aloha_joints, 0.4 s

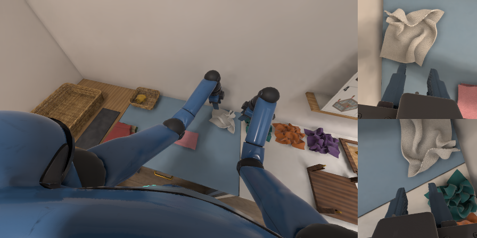R joints 4 29 94 6 -112 -75, 620 -227 990, 20 9 -98, 95 -27 17, 36. L joints -21 46 62 15 -94 -75, 666 -75 990, 12 -33 -94, -98 14 -18, 36. Torso joints 696. Base. Camera 99 19 1610, 54 15 -83, 27 -96 0
[-0.370, 0.801, 1.090, 0.267, -1.644, -1.314, 0.39, 0.062, 0.514, 1.646, 0.108, -1.957, -1.311, 0.38, 0.696, 0.000, 0.000, 0.000]

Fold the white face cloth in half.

[-0.369, 0.802, 1.094, 0.268, -1.650, -1.313, 0.39, 0.061, 0.514, 1.652, 0.109, -1.964, -1.310, 0.38, 0.664, 0.000, 0.000, 0.000]
